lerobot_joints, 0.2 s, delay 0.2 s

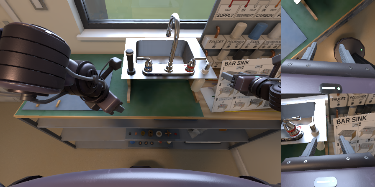R joints 26 122 -48 136 -2 -21 111, 493 -385 290, 88 0 -47, 0 -100 0, 60. L joints 129 45 -101 143 -72 10 147, 359 93 282, 31 -16 -94, -68 -73 -11, 60. Torso joints 764. Base. Head 0 53. Camera 128 -1 647, 60 0 -80, 0 -100 0
{"right_j1.pos": 26.4, "right_j2.pos": 121.5, "right_j3.pos": -48.4, "right_j4.pos": 135.9, "right_j5.pos": -1.7, "right_j6.pos": -20.7, "right_j7.pos": 110.8, "right_grip.pos": 55, "left_j1.pos": 128.8, "left_j2.pos": 44.8, "left_j3.pos": -100.9, "left_j4.pos": 142.6, "left_j5.pos": -71.7, "left_j6.pos": 10.2, "left_j7.pos": 146.6, "left_grip.pos": 55, "t1.pos": 764.1, "forward.pos": 0.0, "left.pos": 0.0, "turn_left.pos": 0.0, "pan.pos": 0.0, "tilt.pos": 53.0}

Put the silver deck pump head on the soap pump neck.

{"done": true}
